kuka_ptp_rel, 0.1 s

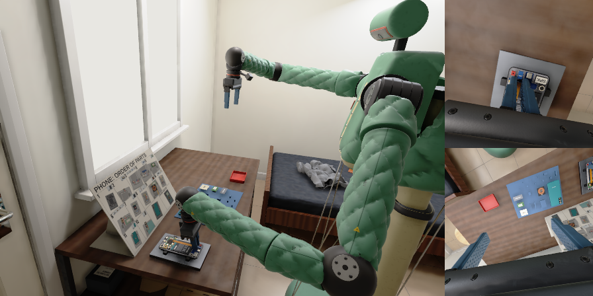R joints 92 22 -82 106 -86 98 -96, 681 81 504, 0 0 -100, 0 100 0, 110. L joints 6 53 -17 100 60 -93 27, 612 522 44, -11 -11 -99, -15 98 -9, 8. Torso joints 827. Camera 262 1160 720, 36 -86 -36, -91 -41 6

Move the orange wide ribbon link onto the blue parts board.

L: PTP_REL {A1 0.06, A2 0.40, A3 0.33, A4 0.58, A5 0.46, A6 -0.51, A7 0.28}
L: GRIP(0.5)
